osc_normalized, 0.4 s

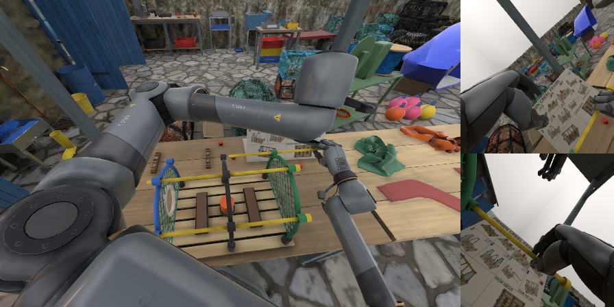R 651 -103 212, 76 42 -49, 38 31 87, 4, tips 17 37 123, 24 58 124, 6 57 125, -13 55 121. L 575 6 420, 40 7 -92, -91 -6 -40, 47, tips 17 -15 123, 26 -78 125, 6 -79 125, -15 -79 121. Base. Camera 122 33 656, 61 28 -74, 42 -91 0

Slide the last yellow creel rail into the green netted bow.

[-0.007, 0.007, -0.001, 0.000, 0.000, 0.000, 1.00, 0.000, 0.000, 0.000, 0.000, 0.000, 0.000, 0.000, 0.000, 0.000, 0.000, 0.000, 0.000, 0.000, 0.000, 0.000, 0.000, 0.000, 0.000, 0.01, 0.000, 0.000, 0.000, 0.000, 0.000, 0.000, 0.000, 0.000, 0.000, 0.000, 0.000, 0.000, 0.000, 0.000, 0.000]
